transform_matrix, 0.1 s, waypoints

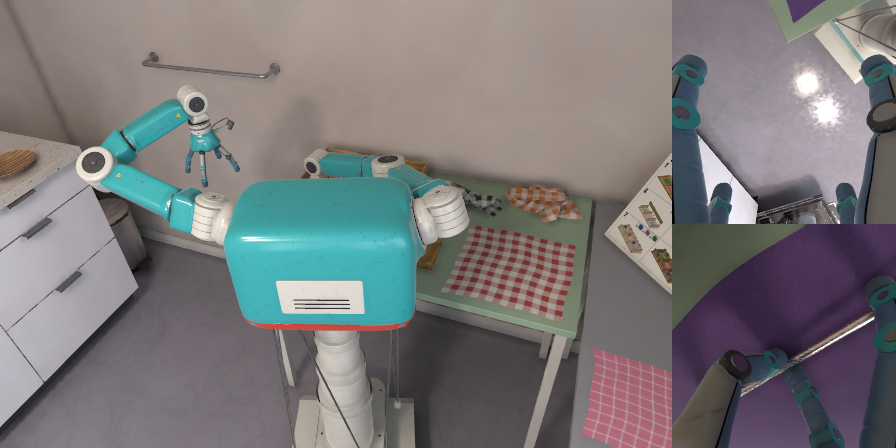R 489 80 16, 0 -1 -100, -98 18 0, 1, tips 0 -7 123, 75 0 122, 0 8 123, -76 0 121. L 310 357 329, 0 0 -100, 0 -100 0, 126, tips 0 73 123, 73 0 123, 0 -73 123, -73 0 123. Base. Camera -897 -175 1095, 77 12 -62, 9 -99 -9
right matrix: -0.184 -0.983 0.001 0.489 -0.983 0.184 -0.007 0.080 0.006 -0.003 -1.000 0.016; gripper: 0.001; thumb: 0.000 -0.007 0.123; index: 0.075 0.000 0.122; middle: 0.000 0.008 0.123; ring: -0.076 0.000 0.121
left matrix: 1.000 0.001 0.000 0.310 0.001 -1.000 0.000 0.357 0.000 0.000 -1.000 0.329; gripper: 0.126; thumb: 0.000 0.073 0.123; index: 0.073 0.000 0.123; middle: 0.000 -0.073 0.123; ring: -0.073 0.000 0.123
base: 0.000 0.000 0.000

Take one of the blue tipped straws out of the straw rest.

right matrix: -0.193 -0.981 0.002 0.489 -0.981 0.193 -0.007 0.080 0.006 -0.004 -1.000 0.015; gripper: 0.000; thumb: 0.000 0.000 0.119; index: 0.076 0.000 0.121; middle: 0.000 -0.002 0.118
left matrix: 1.000 -0.001 -0.001 0.310 -0.001 -1.000 0.000 0.357 -0.001 0.000 -1.000 0.329
